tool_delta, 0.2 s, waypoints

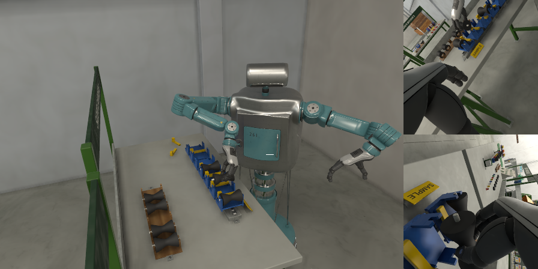R 63 710 1083, -48 86 -16, 31 0 -95, 22, tips 16 28 124, 22 64 125, 4 66 125. L 547 658 953, 0 100 0, 100 0 -4, 96, tips 15 22 118, 21 -115 119, 5 -115 120. Base. Camera 849, -2 42 91, 100 5 0

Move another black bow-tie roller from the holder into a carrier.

R501500502499499499485t501516495i499490497m500494498 L500500500t500500500i500500500 B500500500
